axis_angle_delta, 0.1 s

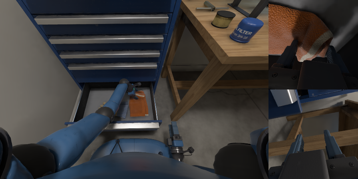R 299 -238 204, 100 -3 0, 0 0 100, 50. L 628 -20 44, 12 -43 -89, 99 4 12, 71. Base. Head 0 55. Camera 102 0 872, 57 0 -82, 0 -100 0

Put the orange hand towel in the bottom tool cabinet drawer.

left position: -0.3 -0.2 0.0; rotation: 0.95 -0.22 0.21 2.2
base: 0.0 0.0 0.0
